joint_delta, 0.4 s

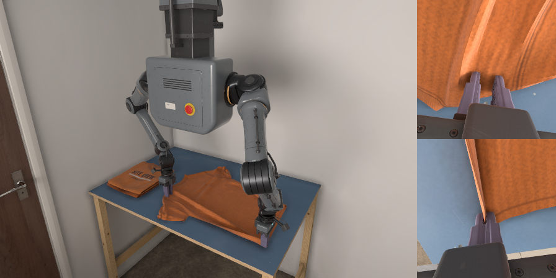R joints -57 24 1 110 -22 -48 -54, 47 -330 24, 0 0 -100, 100 1 0, 3. L joints 40 57 -122 107 -16 -41 28, 133 296 14, 0 0 -100, -100 -1 0, 20. Torso joints 635. Base. Camera -885 -671 892, 77 52 -37, 55 -83 -1

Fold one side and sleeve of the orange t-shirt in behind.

R496505508489496514502499 L498496500495502501501500 B500500500
